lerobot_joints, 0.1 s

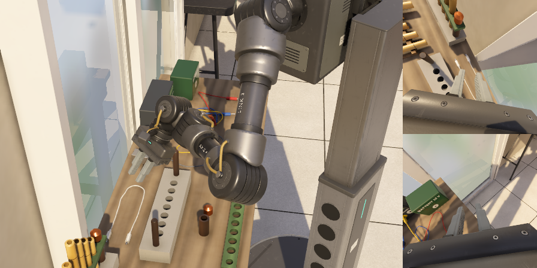R joints 5 35 -20 117 -33 -66 -111, 513 -293 195, 67 0 -74, 0 -100 0, 25. L joints -35 43 0 135 21 -94 -88, 269 513 205, 22 50 -84, 98 -14 17, 23. Torso joints 945. Base. Camera -580 1261 1221, 50 -60 -62, -77 -64 0
{"right_j1.pos": 5.2, "right_j2.pos": 34.6, "right_j3.pos": -20.3, "right_j4.pos": 117.4, "right_j5.pos": -33.1, "right_j6.pos": -66.4, "right_j7.pos": -111.5, "right_grip.pos": 22, "left_j1.pos": -35.4, "left_j2.pos": 43.1, "left_j3.pos": 0.5, "left_j4.pos": 134.7, "left_j5.pos": 20.5, "left_j6.pos": -93.5, "left_j7.pos": -88.5, "left_grip.pos": 21, "t1.pos": 944.7, "forward.pos": 0.0, "left.pos": 0.0, "turn_left.pos": 0.0}

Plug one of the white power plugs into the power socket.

{"right_j1.pos": 5.2, "right_j2.pos": 34.5, "right_j3.pos": -20.6, "right_j4.pos": 117.7, "right_j5.pos": -32.6, "right_j6.pos": -66.9, "right_j7.pos": -111.8, "right_grip.pos": 22, "left_j1.pos": -36.1, "left_j2.pos": 43.1, "left_j3.pos": 0.8, "left_j4.pos": 134.8, "left_j5.pos": 20.8, "left_j6.pos": -92.9, "left_j7.pos": -88.6, "left_grip.pos": 21, "t1.pos": 944.7, "forward.pos": 6.4, "left.pos": -0.1, "turn_left.pos": -1.6}
